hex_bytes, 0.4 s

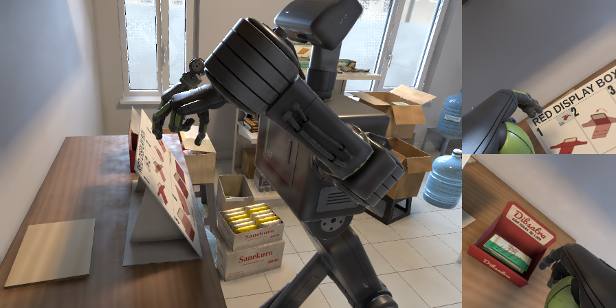R -205 431 1255, 1 100 0, -97 1 -23, 49, tips 15 3 124, 15 90 125, 6 44 74, -10 41 66, -21 39 60. L -97 282 693, -25 97 5, 95 23 21, 73, tips 15 -3 124, 24 -90 125, 6 -91 125, -10 -40 66, -21 -39 60. Base. Camera 597, 3 42 91, 100 -7 0

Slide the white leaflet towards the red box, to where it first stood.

8058007FD8008008007D98008008008008008008008008008008008008008008007ED7FE8098008008003E6800800800800800800800800800800800800800800800800800800
